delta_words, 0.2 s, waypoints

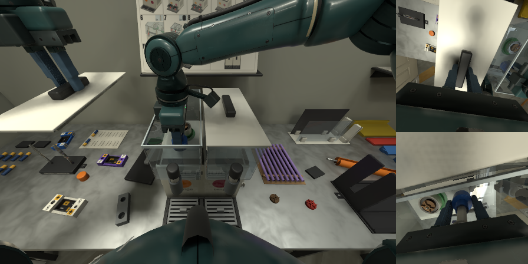R -51 260 264, 1 100 0, 0 0 -100, 44. L -277 111 281, 1 100 0, 100 -1 0, 21. Base. Head 0 41. Camera 532, 0 66 75, 100 0 0

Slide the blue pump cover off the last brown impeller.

R down 19 near 1 tipaway 0 close 10 L up 1 close 21 B500500500 E500500
